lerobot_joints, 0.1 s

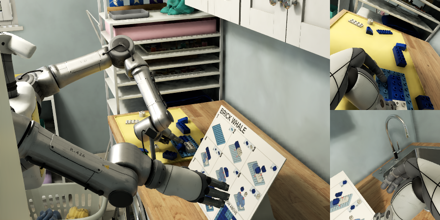R joints 23 133 -55 119 -42 -10 -129, 538 -514 243, 67 47 -57, 57 -82 0, 49, tips 13 18 134, 25 83 135, 7 84 136, -11 84 131. L joints 105 32 -115 100 -116 93 38, 648 175 45, 82 10 -57, 22 -96 15, 26, tips 14 -21 134, 16 -80 135, 7 -47 80, -11 -43 71. Torso joints 698. Base. Camera 220 -1362 796, 22 90 -36, 97 -25 -4
{"right_j1.pos": 23.4, "right_j2.pos": 133.0, "right_j3.pos": -54.9, "right_j4.pos": 118.6, "right_j5.pos": -41.5, "right_j6.pos": -10.0, "right_j7.pos": -128.7, "right_grip.pos": 48, "right_thumb_x.pos": 13.2, "right_thumb_y.pos": 17.9, "right_thumb_z.pos": 134.2, "right_index_x.pos": 24.6, "right_index_y.pos": 83.2, "right_index_z.pos": 135.3, "right_middle_x.pos": 6.6, "right_middle_y.pos": 84.0, "right_middle_z.pos": 135.8, "right_ring_x.pos": -11.2, "right_ring_y.pos": 84.3, "right_ring_z.pos": 131.4, "left_j1.pos": 104.8, "left_j2.pos": 32.5, "left_j3.pos": -115.5, "left_j4.pos": 100.0, "left_j5.pos": -115.7, "left_j6.pos": 93.3, "left_j7.pos": 38.0, "left_grip.pos": 25, "left_thumb_x.pos": 13.7, "left_thumb_y.pos": -21.2, "left_thumb_z.pos": 134.2, "left_index_x.pos": 16.1, "left_index_y.pos": -80.5, "left_index_z.pos": 135.4, "left_middle_x.pos": 6.6, "left_middle_y.pos": -46.6, "left_middle_z.pos": 80.2, "left_ring_x.pos": -10.7, "left_ring_y.pos": -43.4, "left_ring_z.pos": 71.1, "t1.pos": 697.9, "forward.pos": 0.0, "left.pos": 0.0, "turn_left.pos": 0.0}

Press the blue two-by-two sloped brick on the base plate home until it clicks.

{"right_j1.pos": 24.2, "right_j2.pos": 133.1, "right_j3.pos": -55.7, "right_j4.pos": 118.8, "right_j5.pos": -41.9, "right_j6.pos": -9.9, "right_j7.pos": -128.5, "right_grip.pos": 47, "right_thumb_x.pos": 13.1, "right_thumb_y.pos": 18.3, "right_thumb_z.pos": 134.2, "right_index_x.pos": 24.6, "right_index_y.pos": 83.4, "right_index_z.pos": 135.4, "right_middle_x.pos": 6.9, "right_middle_y.pos": 84.1, "right_middle_z.pos": 135.3, "right_ring_x.pos": -11.3, "right_ring_y.pos": 84.8, "right_ring_z.pos": 131.3, "left_j1.pos": 106.5, "left_j2.pos": 33.4, "left_j3.pos": -115.4, "left_j4.pos": 103.2, "left_j5.pos": -114.6, "left_j6.pos": 95.1, "left_j7.pos": 38.3, "left_grip.pos": 25, "left_thumb_x.pos": 13.4, "left_thumb_y.pos": -21.3, "left_thumb_z.pos": 133.9, "left_index_x.pos": 16.0, "left_index_y.pos": -80.2, "left_index_z.pos": 135.3, "left_middle_x.pos": 6.6, "left_middle_y.pos": -46.8, "left_middle_z.pos": 80.5, "left_ring_x.pos": -10.7, "left_ring_y.pos": -43.1, "left_ring_z.pos": 71.0, "t1.pos": 698.4, "forward.pos": 0.0, "left.pos": 0.0, "turn_left.pos": 0.0}
